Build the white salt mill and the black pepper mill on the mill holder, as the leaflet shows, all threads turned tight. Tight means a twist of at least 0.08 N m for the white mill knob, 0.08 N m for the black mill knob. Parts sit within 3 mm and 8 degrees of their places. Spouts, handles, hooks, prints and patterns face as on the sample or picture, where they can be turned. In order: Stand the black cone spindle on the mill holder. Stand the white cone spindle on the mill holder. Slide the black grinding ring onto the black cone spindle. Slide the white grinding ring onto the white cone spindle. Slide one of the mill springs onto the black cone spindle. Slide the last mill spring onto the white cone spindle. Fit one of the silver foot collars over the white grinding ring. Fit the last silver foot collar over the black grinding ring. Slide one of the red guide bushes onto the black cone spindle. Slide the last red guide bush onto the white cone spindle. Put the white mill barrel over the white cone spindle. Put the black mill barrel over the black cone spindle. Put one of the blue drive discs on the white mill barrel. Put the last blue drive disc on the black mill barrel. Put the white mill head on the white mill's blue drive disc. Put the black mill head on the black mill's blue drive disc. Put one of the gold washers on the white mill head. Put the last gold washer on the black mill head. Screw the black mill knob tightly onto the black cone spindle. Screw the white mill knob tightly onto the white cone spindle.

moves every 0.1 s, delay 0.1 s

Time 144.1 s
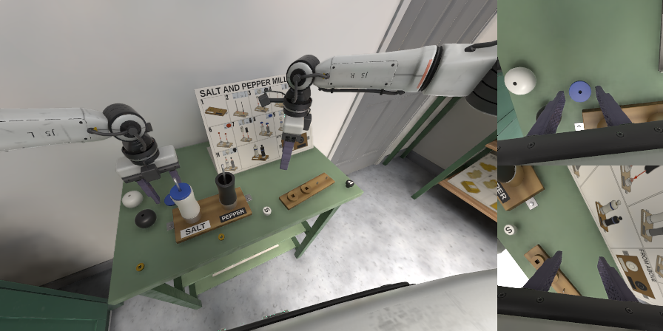C547 R532599351500600500523500597073e591519307 L439614323500600500591500541062e392521270

L500510500
L500506500
hold
hold
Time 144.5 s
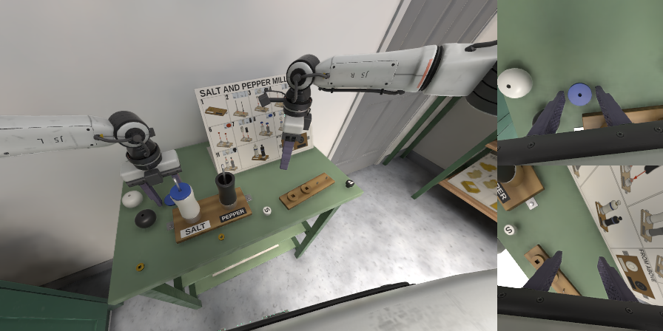C547 R532599351500600500523500597073e591519307 L439617323500600500591500541062e393523270

L500500499500500500473
hold
hold
hold
hold
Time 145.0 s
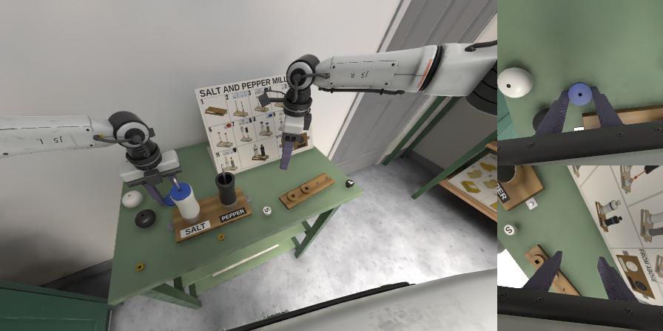C547 R532599351500600500523500597073e591519307 L439617323500600500591500541047e393523270

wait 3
L501494500
L503487501
L509476501
L516468501
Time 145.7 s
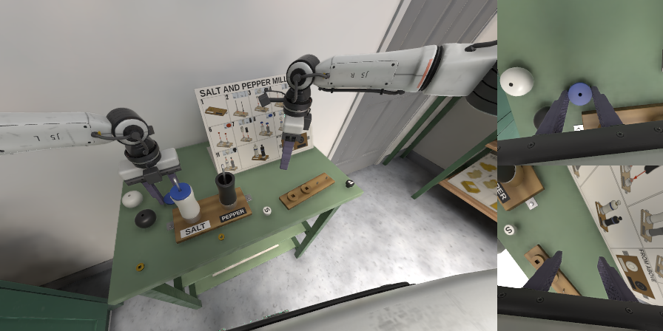C547 R532599351500600500523500597073e591519307 L439616323500600500591500541047e393522270

L524461502
L530458503
L532457503
L533458503e524478508
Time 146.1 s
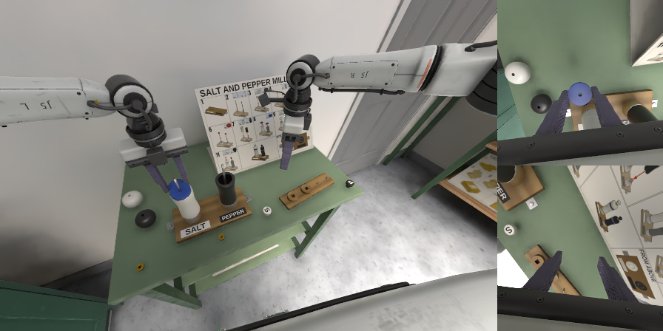C547 R532599351500600500523500597073e591519307 L449598324500600500591500541047e398515272

L535460503e526479508
L537461503e528482508
L538465501e529484507
L537469500e529486506
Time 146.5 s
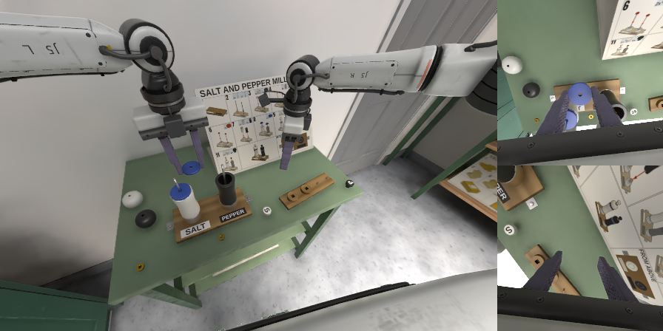C547 R532599351500600500523500597073e591519307 L463582325500600500591500541045e409506275

L533477499e526489505
L528485497
L519492497
L512496498
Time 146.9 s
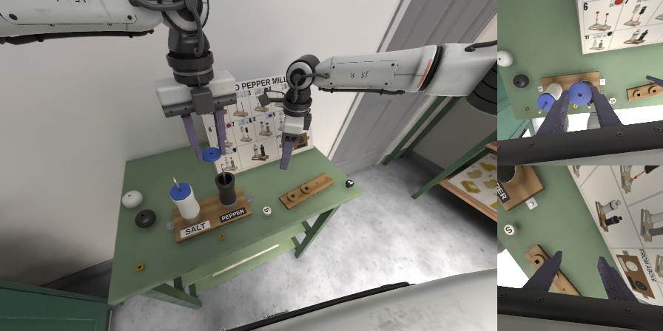C547 R532599351500600500523500597073e591519307 L480569325499600500591501541045e421501278

hold
L501500500
hold
hold
L500501499
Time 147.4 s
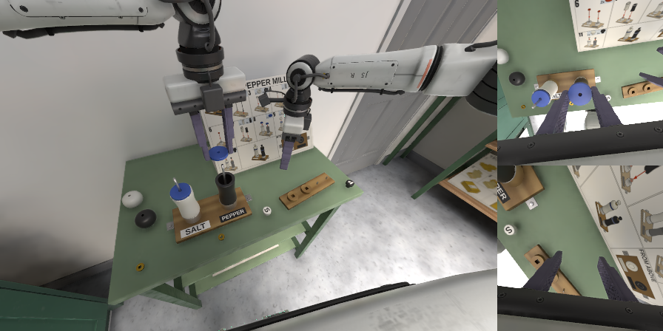C547 R532599351500600500523500597073e591519307 L483568324500600500591500541045e423500278

L501501497
L502501496
L502501495
L502501495
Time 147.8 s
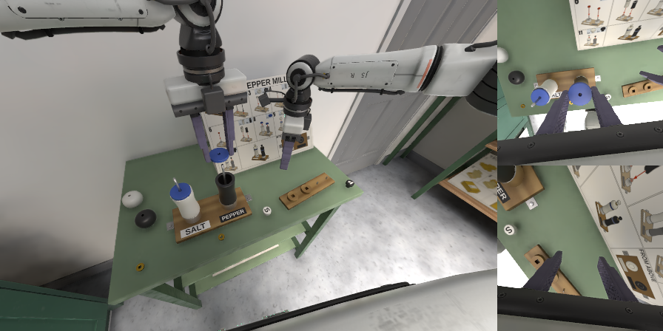C547 R532599351500600500523500597073e591519307 L483569323500600500591500541045e423500278

L502501495
L503501495
L503501495
L502501495
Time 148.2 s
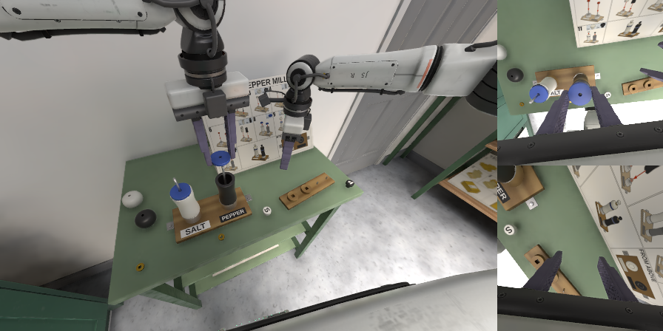C547 R532599351500600500523500597073e591519307 L485569321500600500591500541045e423500278

L502501495
L502502496
L501504497
L500505498
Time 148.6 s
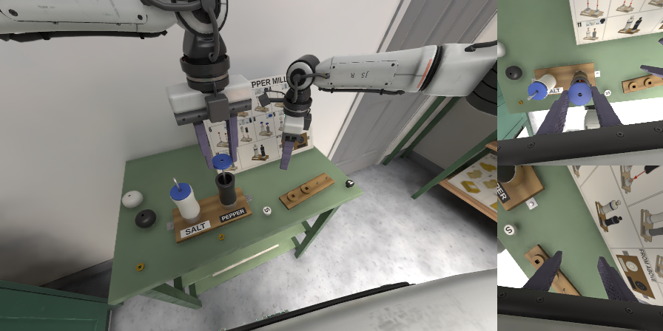C547 R532599351500600500523500597073e591519307 L485570319500600500591500541045e423499278

L500505499
L500504500
hold
hold
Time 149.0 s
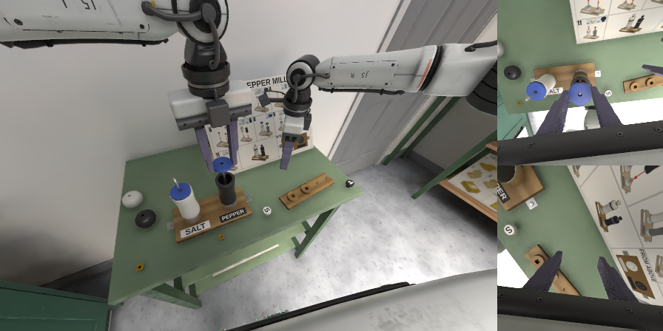C547 R532599351500600500523500597073e591519307 L485572318500600500591500541045e422500278

hold
L500506500
L500513500
L500521500
L500526500
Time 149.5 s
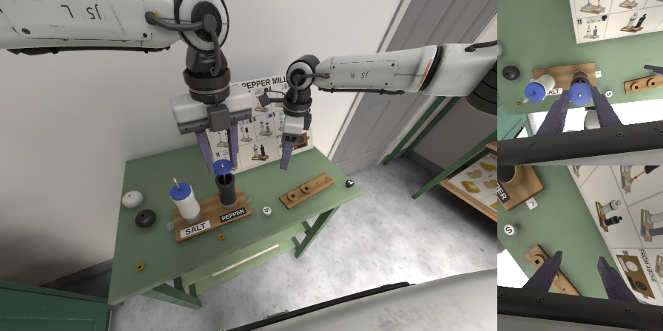C547 R532599351500600500523500597073e591519307 L485574318500600500591500541045e422502279

L500522500e500506503
L500513500
L501506500
hold
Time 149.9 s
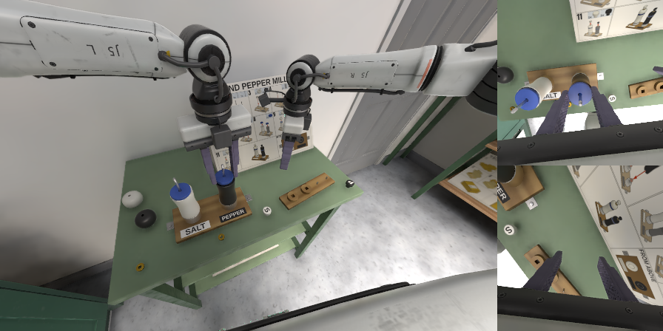C547 R532599351500600500523500597073e591519307 L485584318500600500591500541045e422504280

hold
hold
L500500500500500500525
hold
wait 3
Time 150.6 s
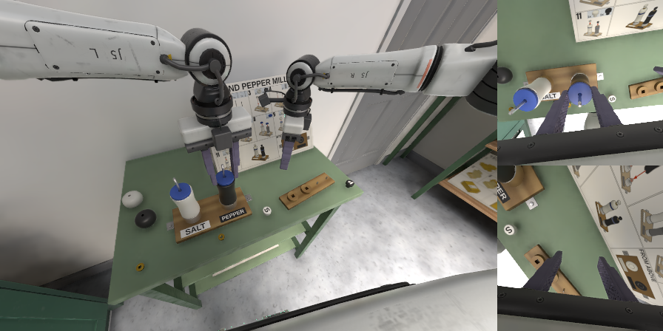C547 R532599351500600500523500597073e591519307 L486584318500600500591500541045e422505280

hold
hold
hold
L498500505
L495502511
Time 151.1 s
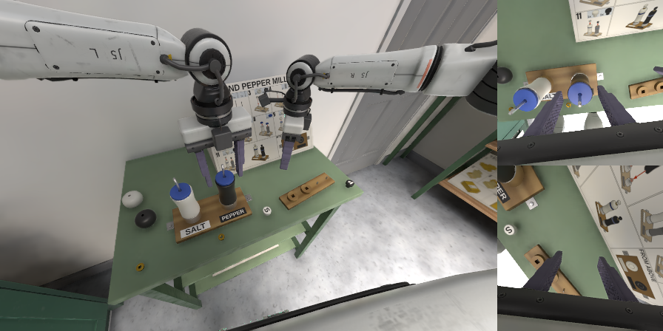C547 R532599351500600500523500597073e591519307 L486584318500600500591500541070e422505280

L489505518
L481507523
L469509521
L458511515
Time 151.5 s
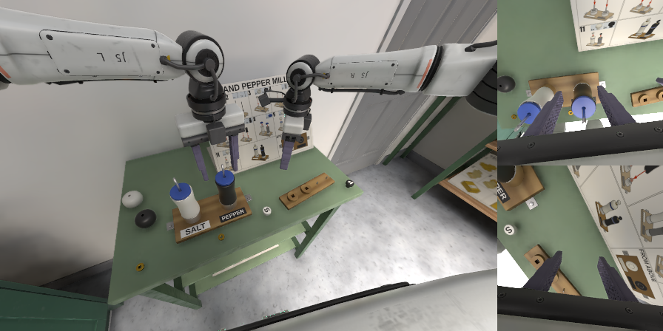C547 R532599351500600500523500597073e591519307 L481586326500600500591500541070e421508281

L453512507
L451513502500500500497e467505486
L451513498e467505484
L451512495e468505482
